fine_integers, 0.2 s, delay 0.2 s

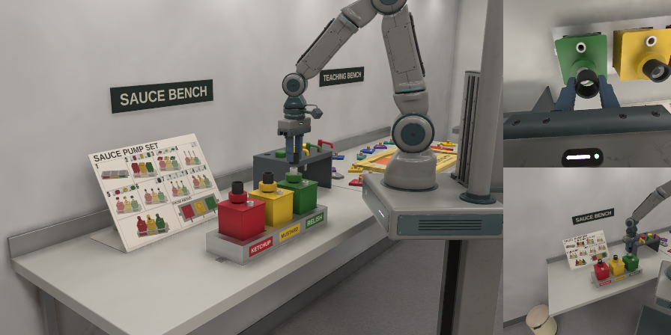R 395 -80 224, 0 0 -100, 65 76 1, 32. Base. Camera 508 1374 564, 1 -97 -25, -100 -1 -1
39547,-7993,22441,10899,29440,75,3201,0,0,0

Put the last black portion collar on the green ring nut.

39545,-8989,22034,10899,29437,8,2816,1,0,-1
